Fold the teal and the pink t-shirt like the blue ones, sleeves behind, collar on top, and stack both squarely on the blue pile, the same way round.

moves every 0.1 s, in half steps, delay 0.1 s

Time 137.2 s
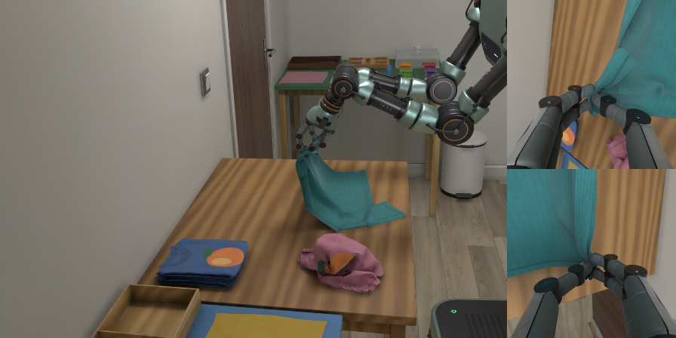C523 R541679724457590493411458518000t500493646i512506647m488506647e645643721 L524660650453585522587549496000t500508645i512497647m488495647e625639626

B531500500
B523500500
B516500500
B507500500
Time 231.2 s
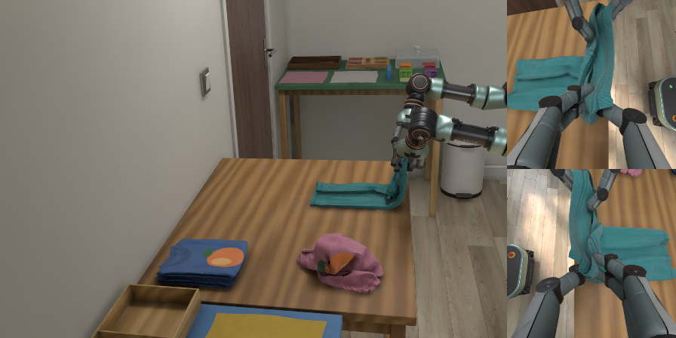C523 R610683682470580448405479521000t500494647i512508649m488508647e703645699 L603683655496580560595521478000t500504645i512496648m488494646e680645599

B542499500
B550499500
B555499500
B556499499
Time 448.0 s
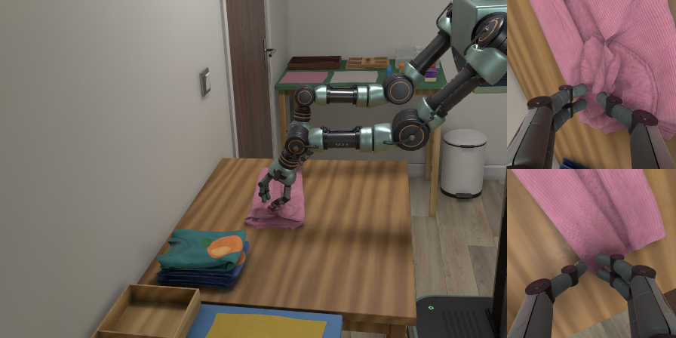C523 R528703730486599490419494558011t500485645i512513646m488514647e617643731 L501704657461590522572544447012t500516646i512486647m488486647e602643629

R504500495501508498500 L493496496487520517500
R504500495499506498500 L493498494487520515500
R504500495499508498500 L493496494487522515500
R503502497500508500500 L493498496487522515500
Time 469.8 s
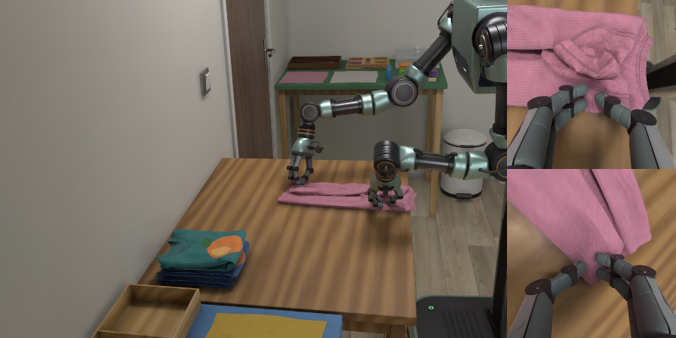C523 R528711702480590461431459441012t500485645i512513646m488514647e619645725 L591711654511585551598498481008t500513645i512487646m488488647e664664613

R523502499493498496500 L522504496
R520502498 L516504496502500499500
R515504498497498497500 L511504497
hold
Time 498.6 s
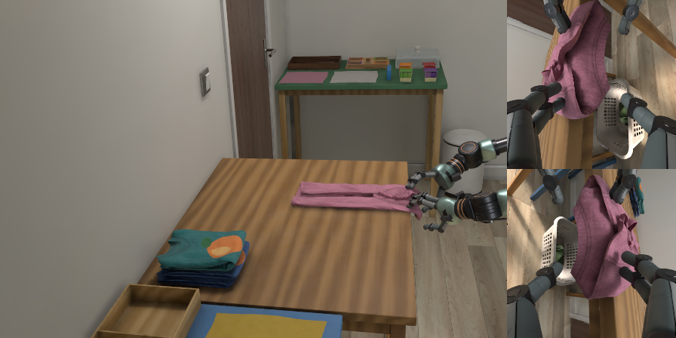C523 R622721679417541463452413510079t500451646i512548647m488546647e742663690 L616721650441541569548587489077t500549646i512452647m488458647e720663590

R486500506504500516500 L486498511504500516500m500496500
R485500508504500516500 L486500511504500514500m500495500
R485502508502500513500 L484502510504500514500
R488502507503500509500 L489502509503500511500
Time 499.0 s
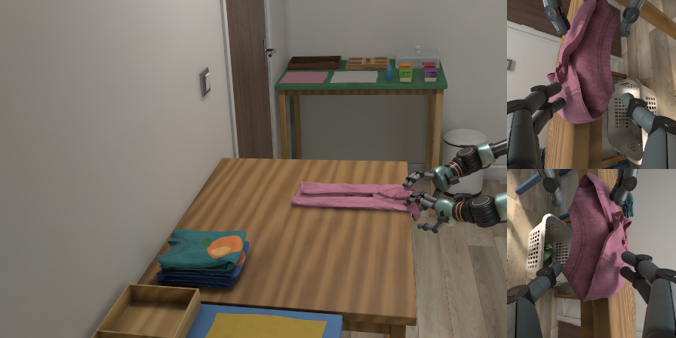C523 R619721680413532464462408508079t500451646i512548647m488548647e738663692 L613721652437532570538592492079t500549646i512452647m488454647e715663592

R488500505502500507500 L489500507502500509500m500498500
R496500501501500504500
R500498500
L502498501
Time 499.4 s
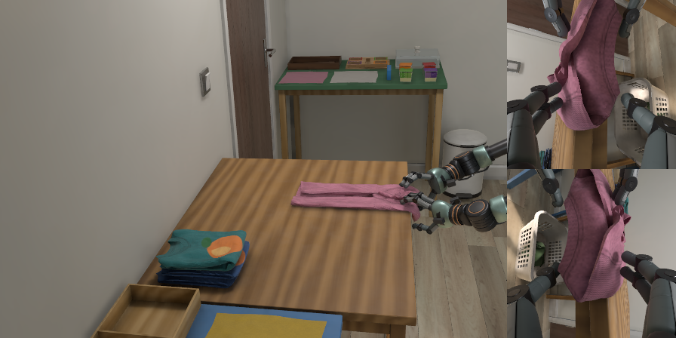C523 R617722681411529464467406507079t500451646i512548647m488548647e735662693 L610722653435528571533594493080t500549646i512452647m488452647e713662592

hold
hold
hold
Rt500501500i500499500m500499500 Lt500499500
R502494499t500505500i500495500m500495500 L502496499t500495500i500504500m500504500
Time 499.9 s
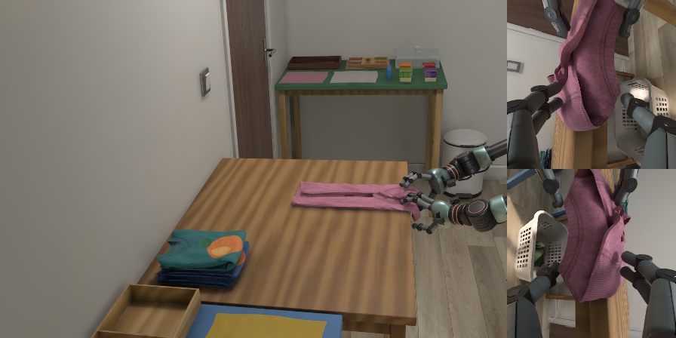C523 R617722681411529464467406508079t500451646i512548647m488548647e736662693 L610722653435529571533594493080t500549646i512452647m488452647e713662593

L504494499
R504492499i500495500m500495500 L505492497i500504500
R504492499t500502500i500495500m500495500 L505492497t500498500i500505500m500504500
R504492499t500504500i500495500m500495500 L504492499t500498500m500504500
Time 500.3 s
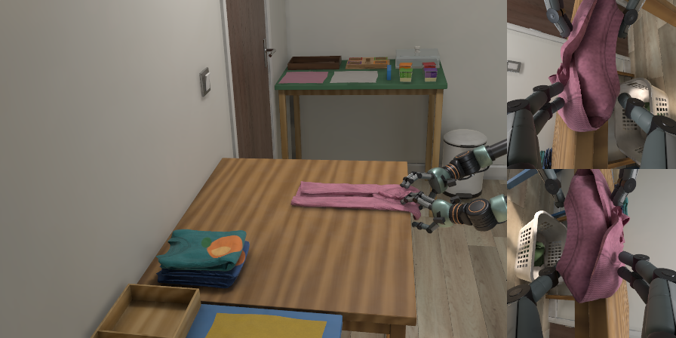C523 R617721681411529464467406508070t500456646i512543647m488543647e737662693 L611721653435529571533594493072t500545646i512456647m488456647e714662592

R504492499t500504500i500495500m500495500 L504492499t500496500i500505500m500504500
R504492499t500505500i500495500m500495500 L504492499t500495500i500505500m500505500
R504494499t500505500i500495500m500495500 L504494499t500495500i500505500m500505500
R504494499t500505500i500495500m500495500 L504494499t500495500i500505500m500505500
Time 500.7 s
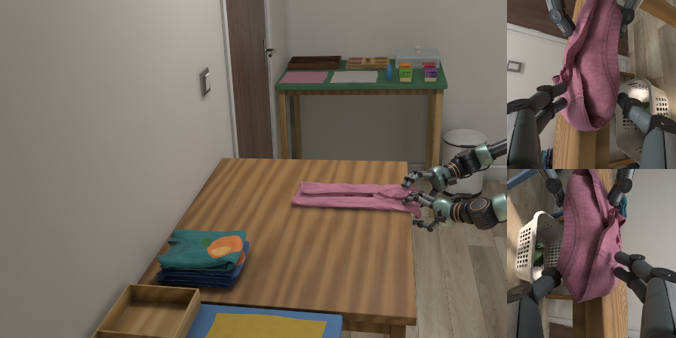C523 R618720681411529464466406508060t500460646i512537647m488537647e738663692 L611720653435529571533594493063t500541646i512461647m488460647e715662592

R504492499t500505500i500495500m500495500 L504494499t500495500i500505500m500505500
R504492499t500505500i500495500m500495500 L504492499t500495500i500505500m500505500
R504492499t500505500i500495500m500495500 L504492499t500495500i500505500m500506500
R504492499t500505500i500495500m500495500 L502492499t500495500i500506500m500506500
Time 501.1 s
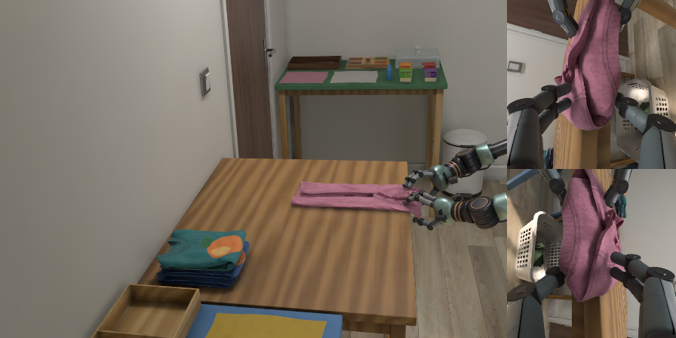C523 R619719681411529464466406507049t500466646i512532647m488532647e739663692 L612719653435529571533594493051t500535646i512467647m488466647e717663592

R504492499t500505500i500495500m500495500 L503492497t500495500i500506500m500506500
R504494499t500505500i500495500m500495500 L505492497t500495500i500506500m500506500
R504494499t500505500i500494500m500495500 L504492499t500495500i500506500m500506500
R504492499t500505500i500495500m500495500 L504494499t500495500i500506500m500506500
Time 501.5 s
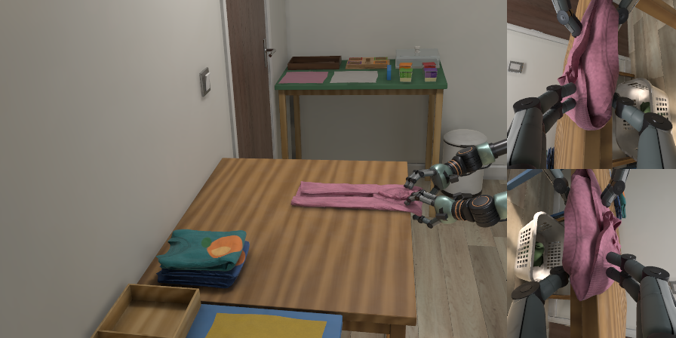C523 R619718681411529464466406507037t500472646i512526647m488526647e740663691 L613718653435529571533594493039t500529646i512473647m488473647e718663592

R504492499t500505500i500495500m500495500 L504494499t500495500i500506500m500506500
R502492499t500505500i500494500m500495500 L504494499t500495500i500506500m500506500
R502492499t500505500i500495500m500495500 L504492499t500495500i500506500m500506500
R504492499t500505500i500494500m500495500 L504492499t500495500i500506500m500506500
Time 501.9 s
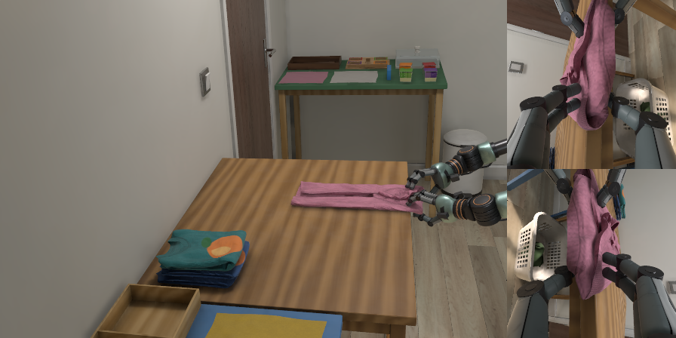C523 R619717681411529464466406507025t500478646i512520647m488520647e742663691 L613717653435529571533594493026t500523646i512480647m488480647e719663592

R504494499t500505500i500494500m500495500 L504492499t500495500i500506500m500506500
R505494497t500505500i500494500m500495500 L504492499t500495500i500506500m500506500
R504494499t500505500i500494500m500495500 L504494499t500495500i500506500m500507500
R504494499t500505500i500494500m500495500 L502496499t500495500i500506500m500507500
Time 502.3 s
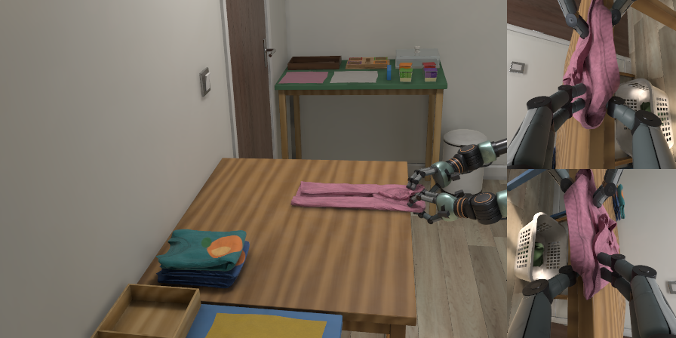C523 R620716681411529464466406507013t500484646i512513647m488515647e743663691 L614716652435529571533594493014t500517646i512487647m488486647e720663592

Rt500505500i500494500m500495500 L502496499t500495500i500506499m500507499
Rt500505500i500494500m500495500 Lt500495500i500506499m500507499
Rt500505500i500494500m500495500 Lt500495500i500506500m500508499
Rt500505500i500493499m500494500 Lt500494500i500505500
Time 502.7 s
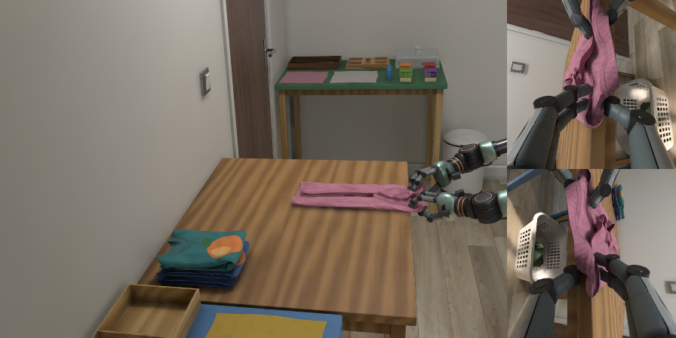C523 R620715681411529464467406508003t500489646i512508648m488510647e743664690 L614715652435529571533594493003t500512646i512493647m488491648e721663592

Rt500506500i500492499m500493500 Lt500494500i500506500m500504499
Rt500502499m500492499 Lt500497499i500503499m500506498
Ri500496498m500493498 Lt500488494i500511495m500513494
Rt500514494i500489495m500489495 Lt500479489i500517491m500521491
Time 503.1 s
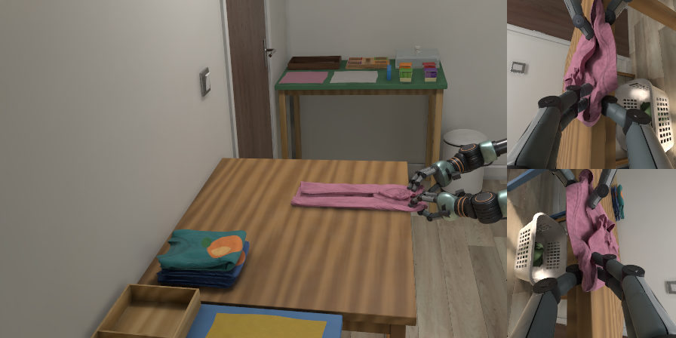C523 R620715681411529464467406508002t500488647i512506649m488508649e743663690 L614715652435528571533594493002t500511647i512494648m488491649e721663592

Rt500523489i500483491m500483491 Lt500473485i500522489m500525488
Rt500529484i500478488m500478488 Lm500525488
Rt500527485
hold
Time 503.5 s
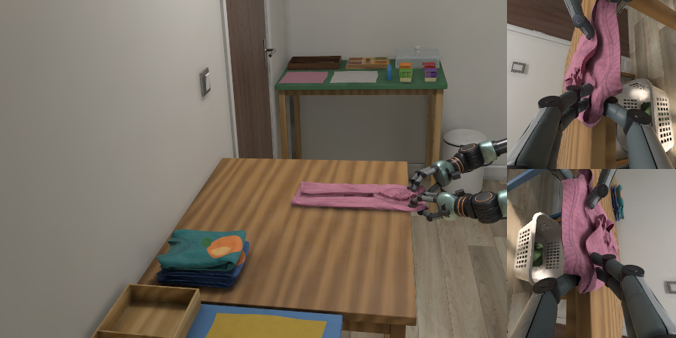C523 R620715681411528464467406507000t500491646i512505648m488508648e743663690 L614715652435528571533594493000t500511647i512495648m488492649e720663592

hold
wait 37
R502496499499500496500 L502494501499500496500
R502488499497500491500 L502488501498502491500
R502480499495498488500 L502478501498504487500
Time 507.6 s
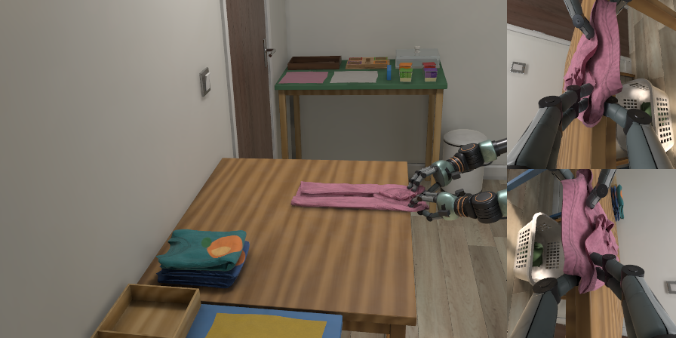C523 R620714681412530464465407508000t500491646i512505648m488508648e743664690 L614714652436530571535593492000t500511647i512495648m488493648e721663592

R502472501494496486500 L501472498498504485500i500522488
R501468502493496481500 L501468498498502480500
R499466502494496479500 L500466500496502478500
R498462501494498479500 L498462501496502478500
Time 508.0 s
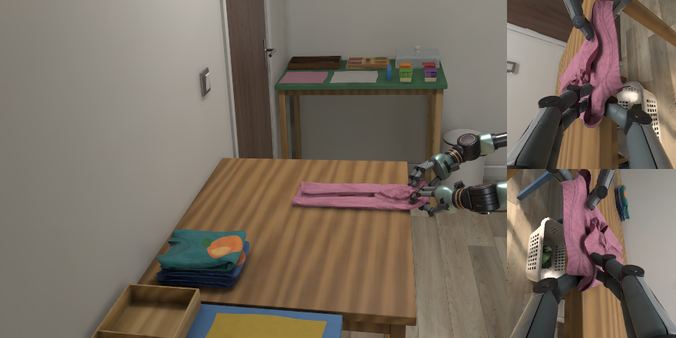C523 R620709681417538460454412511000t500492646i512505648m488506647e744664690 L614710652442538571546588490000t500511647i512494648m488494648e722664591

R498462501494498479500 L496462501496502478500
R496464501494500477500 L496462501496502478500
R496464501494500477500 L496462501496502478500
R494462500494498477500 L494462500496500478500
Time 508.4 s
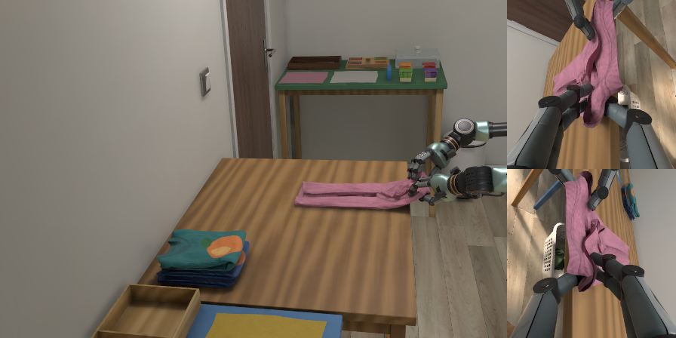C523 R619702681424549458441420513000t500492646i512505648m488506647e741663690 L613702653450549571559580487000t500511647i512494648m488494648e719663592

R493464502494498479500 L493464502496500478500
R493464504494500479500 L493464502494500477500
R493464502494500477500 L491464502494502477500
R493464502494500477500 L491466502494502477500
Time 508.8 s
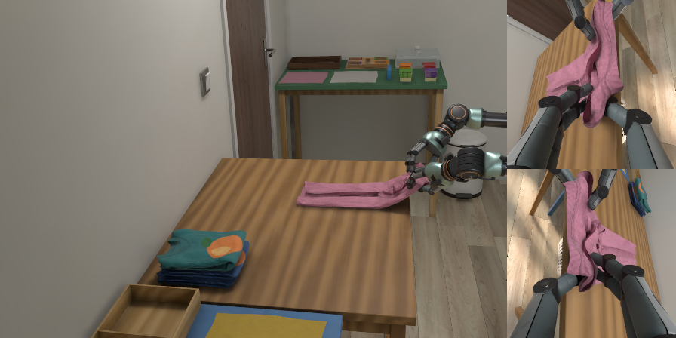C523 R618696681433559455429431516000t500492646i512505648m488506647e735662692 L612696653459559569571568484000t500511647i512494648m488494648e712661594

R491466502494500477500 L491466502494500479500
R491466502496500478500 L493464502494498479500
R491466502496500478500 L493464504494500479500
R491464502496500478500 L491466503494500479500
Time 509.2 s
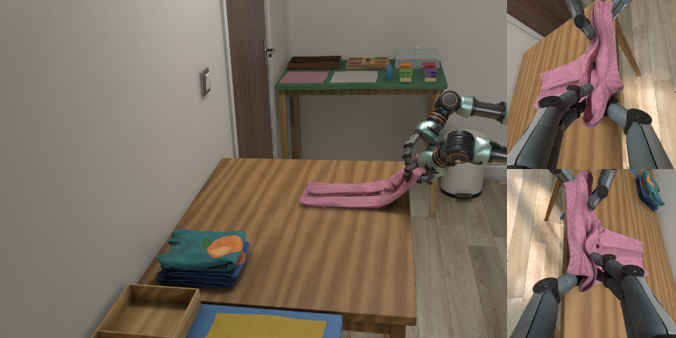C523 R616689682443568454419444518000t500492646i512505648m488506647e726659693 L610689653468567567581556482000t500511647i512494648m488495648e704659596

R489466503496500478500 L489466503494500477500
R487466502496500478500 L487466502494500477500
R487466502496500480500 L487466502494500479500
R484462504494500479500 L484464504494500479500
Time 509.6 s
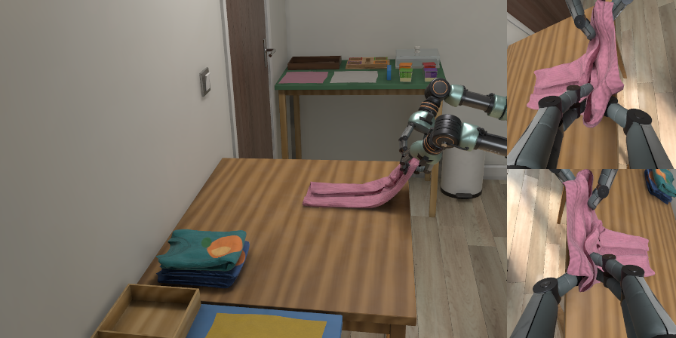C523 R614683682454575452411458520000t500492646i512505648m488506647e716654696 L607683654480574564589542480000t500511647i512494648m488495648e694654598

R484466506494500477500 L484466506494500479500
R482466505496500480500 L482466505496500480500
R482470505497500482500 L482470503495500482500
R486474504496500486500 L485474502496500484500
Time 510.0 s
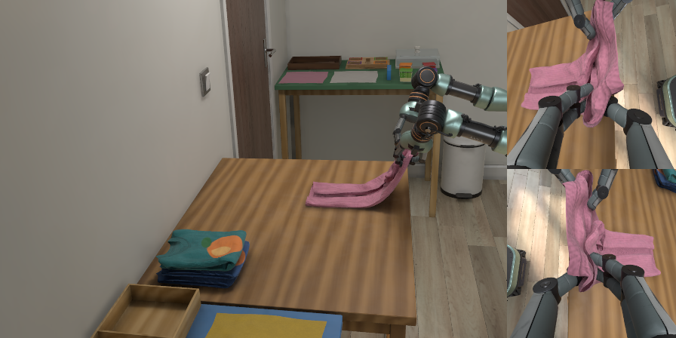C523 R610676683465579449406472521000t500492646i512505648m488506647e706647699 L603676655491579561594528479000t500511647i512495648m488495648e683646600

R491480502497500489500 L489480501497500489500
R498488501 L496488501
hold
R502498499
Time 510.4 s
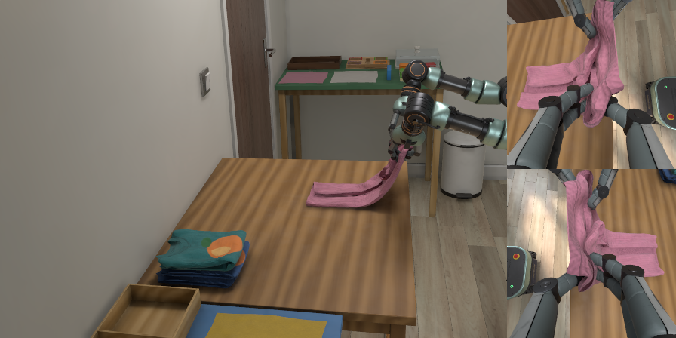C523 R608673684471580448405479521000t500492646i512505648m488506647e702644700 L601673655496580560595521478000t500511647i512495648m488495648e679643600

hold
hold
hold
hold
hold
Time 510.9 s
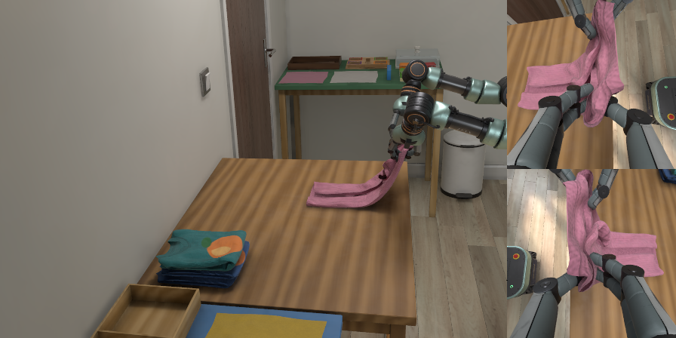C523 R608673683471580448405479521000t500492646i512505648m488506647e702644700 L601673655496580560595521478000t500511647i512495648m488495648e679643600

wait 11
R500502500 L502502501
R500508500 L500508500
R498512501 L498514501
R498516501 L496516501
R496520501 L496518501498498499500
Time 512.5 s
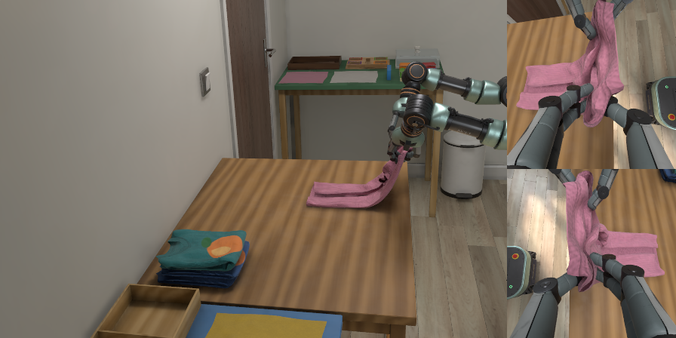C523 R607675684471580448405479521000t500492646i512505648m488506647e702643701 L601676655496580560595521478000t500511647i512495648m488495648e679642600

R496522501502500499500 L496522501
R495520503 L496520501
R496518501 L496518501499500502500
R498514501 L498514499
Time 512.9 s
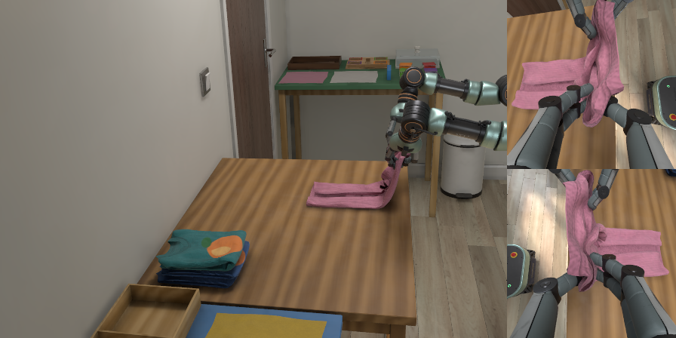C523 R606680684471581449404479521000t500492646i512505648m488506647e701642701 L599680656496581559596520479000t500511647i512495648m488495648e678642600

R498510499 L500510500
L500504500
hold
hold
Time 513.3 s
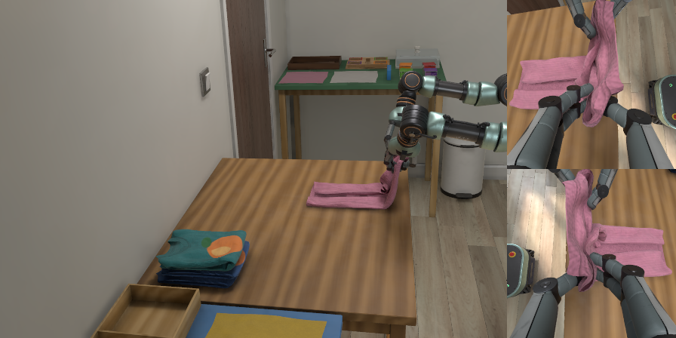C523 R605682684471581449404479521000t500492646i512505648m488506647e700642701 L598683656495581559595521479000t500511647i512495648m488495648e678642600

hold
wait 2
B503500500
B511500500
B524500500
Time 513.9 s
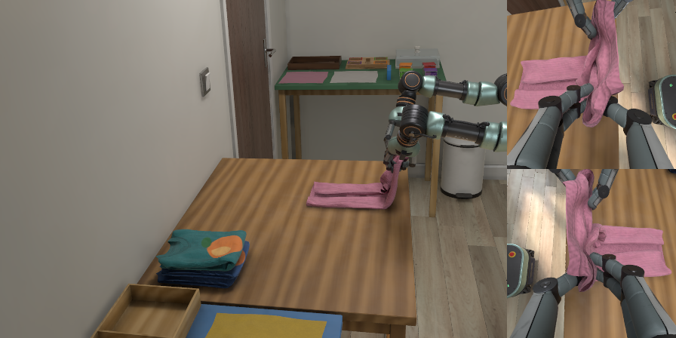C523 R604682684471581449405479521000t500492646i512505648m488506647e700642701 L598682656495581559595521479000t500511647i512495648m488495648e678642600

B537499499
B546499499
B552499499
B555499499
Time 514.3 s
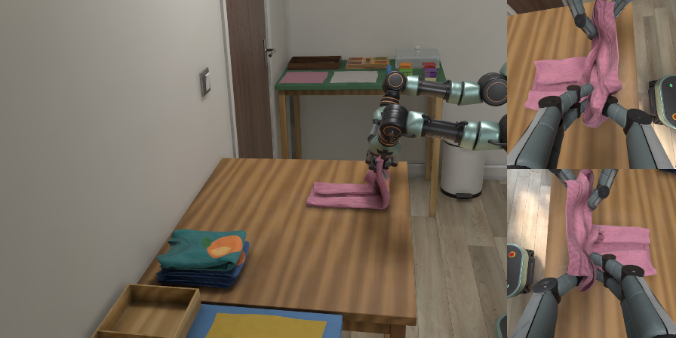C523 R586683689471581449404480521000t500492646i512505648m488506647e682642706 L579683661496581559595521478000t500511647i512495648m488495648e659641605

B554499499
B548499499
B540499499
L509494498 B531499499
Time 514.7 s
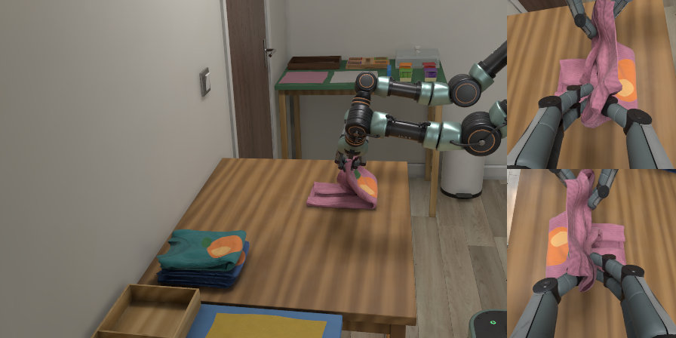C523 R566683694471581449405479522000t500492646i512505648m488506647e662642711 L559683666496581559595521478000t500511647i512495648m488495648e639642610

B518500500
hold
hold
hold
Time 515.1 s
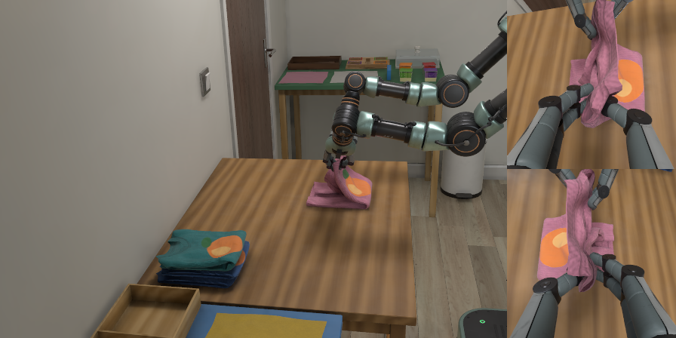C523 R562682695471581449405479522000t500492646i512505648m488506647e658642711 L555682667496581559595521478000t500511647i512495648m488495648e635642611

hold
hold
hold
hold
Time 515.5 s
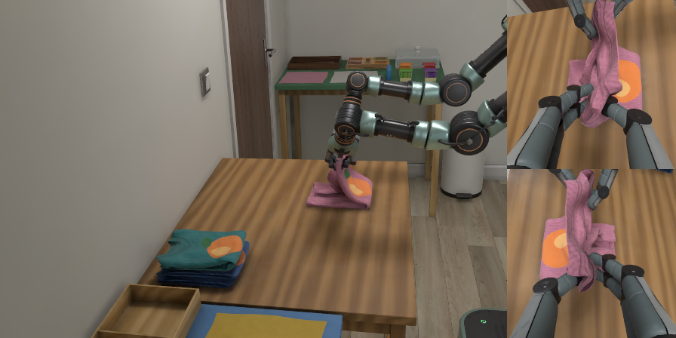C523 R562683695471581449405479522000t500492646i512505648m488506647e658642712 L556683667496581559595521478000t500511647i512495648m488495648e635642611

R504496499
hold
hold
hold
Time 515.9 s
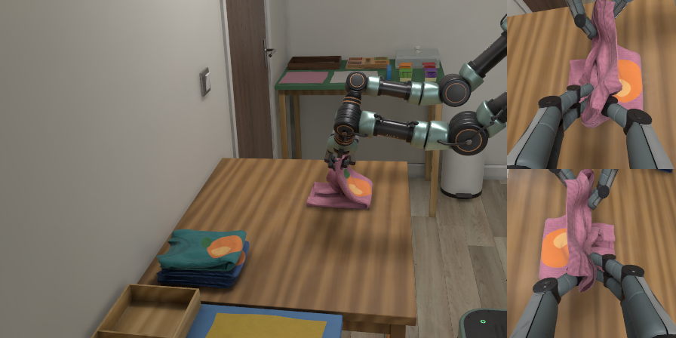C523 R562682695471581449405479522000t500492646i512505648m488506647e658642712 L556682667496581559595521478000t500511647i512495648m488495648e635642611

hold
hold
hold
hold
hold
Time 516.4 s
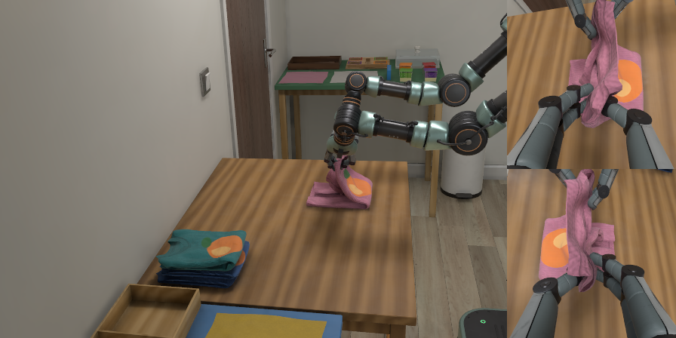C523 R562682695471581449405479522000t500492646i512505648m488506647e658642712 L555682667496581559595521478000t500511647i512495648m488495648e635642611

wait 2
L502498499
R507498498 L507498498 B502500500
R511496497 L509498497 B504500500
R513498498 L513498498 B506500500
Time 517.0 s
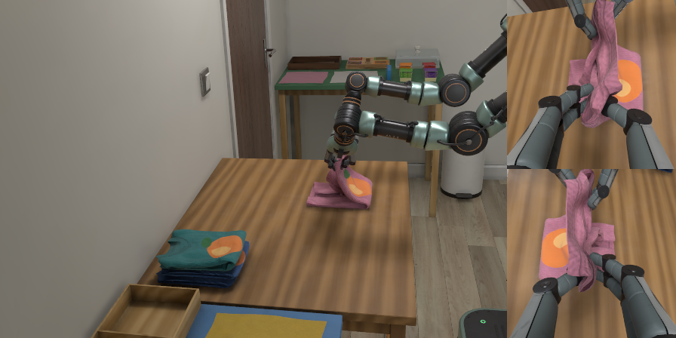C523 R562682695471581449405479522000t500492646i512505648m488506647e658643712 L556682667496581559595521478000t500511647i512495648m488495648e635642611

R514498496 L516498496 B507500500
R518500495 L520498496 B509500500
R523498494 L523498494 B510500500
R527498494 L527498494 B512500500
